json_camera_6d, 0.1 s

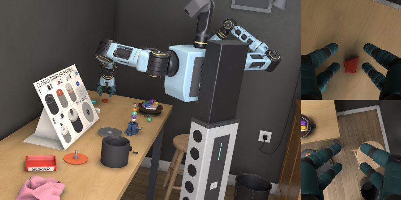R 318 -270 2336, -59 69 43, 38 -23 89, 29, tips 19 -23 131, 19 22 131, -19 23 131, -19 -23 131. L -261 -45 2323, -17 65 75, 99 8 15, 38, tips 19 27 131, 19 -27 131, -19 -27 131, -19 27 132. Base. Camera 719, 12 -95 -29
{"right": {"position": [0.318, -0.270, 2.336], "rotation": [-0.714, -0.688, 0.129, 0.383, -0.229, 0.895], "gripper": 0.029, "thumb": [0.019, -0.023, 0.131], "index": [0.019, 0.022, 0.131], "middle": [-0.019, 0.023, 0.131], "ring": [-0.019, -0.023, 0.131]}, "left": {"position": [-0.261, -0.045, 2.323], "rotation": [-0.039, -0.759, 0.650, 0.985, 0.079, 0.151], "gripper": 0.038, "thumb": [0.019, 0.027, 0.131], "index": [0.019, -0.027, 0.131], "middle": [-0.019, -0.027, 0.131], "ring": [-0.019, 0.027, 0.132]}, "base": [0.000, 0.000, 0.000]}

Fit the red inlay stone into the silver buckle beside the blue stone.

{"right": {"position": [0.318, -0.270, 2.336], "rotation": [-0.715, -0.687, 0.129, 0.383, -0.230, 0.895], "gripper": 0.029, "thumb": [0.019, -0.023, 0.131], "index": [0.019, 0.023, 0.131], "middle": [-0.019, 0.023, 0.131], "ring": [-0.019, -0.023, 0.131]}, "left": {"position": [-0.261, -0.039, 2.324], "rotation": [-0.041, -0.762, 0.646, 0.986, 0.073, 0.149], "gripper": 0.038, "thumb": [0.019, 0.026, 0.131], "index": [0.019, -0.027, 0.131], "middle": [-0.019, -0.026, 0.131], "ring": [-0.019, 0.026, 0.132]}, "base": [0.000, 0.000, 0.000]}
